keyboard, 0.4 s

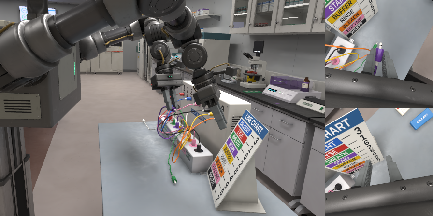R 186 227 724, 45 88 -13, -26 0 -96, 32. L 47 235 916, 24 88 -40, -85 0 -52, 15. Base. Camera 519, 1 25 97, 100 -5 0

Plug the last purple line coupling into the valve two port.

L> d8 r1 w96 q12 x15
